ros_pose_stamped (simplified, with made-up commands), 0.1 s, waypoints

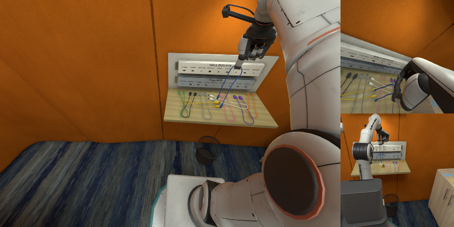R 557 -119 1165, 0 0 -100, 86 -51 0, 0, tips 25 58 155, 27 74 157, 9 64 89, -14 61 79, -31 59 72. Base. Camera 19 161 1418, 67 4 -74, 7 -100 0
pose: {position: {x: 0.5568, y: -0.1194, z: 1.1654}, orientation: {x: 0.868, y: 0.497, z: -0.001, w: 0.002}}
gripper: {position: 0.0000}
thumb: {thumb_x: 0.0251, thumb_y: 0.0583, thumb_z: 0.1554}
index: {index_x: 0.0270, index_y: 0.0745, index_z: 0.1570}
middle: {middle_x: 0.0091, middle_y: 0.0638, middle_z: 0.0890}
ring: {ring_x: -0.0142, ring_y: 0.0611, ring_z: 0.0794}
little: {little_x: -0.0311, little_y: 0.0594, little_z: 0.0723}
base: {forward: 0.0000, left: 0.0000, turn_left: 0.000}

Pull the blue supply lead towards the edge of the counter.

pose: {position: {x: 0.5569, y: -0.1198, z: 1.1653}, orientation: {x: 0.868, y: 0.496, z: -0.003, w: 0.000}}
gripper: {position: 0.0001}
thumb: {thumb_x: 0.0256, thumb_y: 0.0684, thumb_z: 0.1500}
index: {index_x: 0.0285, index_y: 0.0652, index_z: 0.1520}
middle: {middle_x: 0.0091, middle_y: 0.0639, middle_z: 0.0889}
ring: {ring_x: -0.0145, ring_y: 0.0615, ring_z: 0.0791}
little: {little_x: -0.0304, little_y: 0.0590, little_z: 0.0723}
base: {forward: -0.0003, left: 0.0002, turn_left: 0.001}
